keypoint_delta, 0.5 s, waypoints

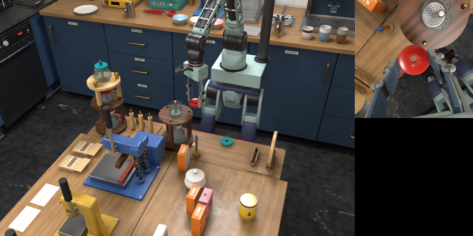R 55 930 1369, 0 100 0, -64 0 77, 57. Base. Camera 1172, -2 60 80, 100 3 0

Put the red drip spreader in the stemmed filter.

R411469504494500507504499495 B500500500
